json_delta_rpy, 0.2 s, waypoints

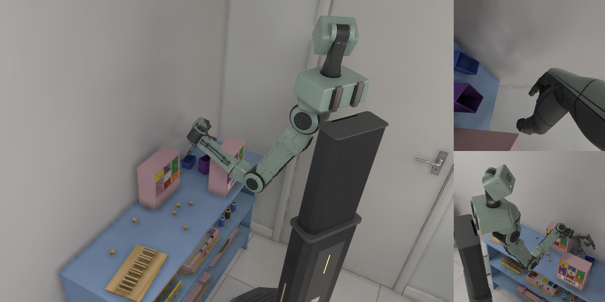R 690 58 247, 18 -79 -58, 98 8 20, 44, tips 20 13 148, 20 99 150, 8 52 89, -13 48 79. Base. Camera -850 931 1375, 69 -44 -57, -49 -87 8

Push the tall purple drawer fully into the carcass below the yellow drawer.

{"arm": {"position": {"x": 0.0, "y": 15.2, "z": -47.4}, "rotation": {"roll": -3.7, "pitch": 5.3, "yaw": 5.3}, "thumb": {"thumb_x": 0.1, "thumb_y": -0.3, "thumb_z": 0.0}, "index": {"index_x": 0.0, "index_y": 0.2, "index_z": 0.0}, "middle": {"middle_x": 0.0, "middle_y": 0.0, "middle_z": -0.5}, "ring": {"ring_x": 0.0, "ring_y": -0.7, "ring_z": 0.3}}}
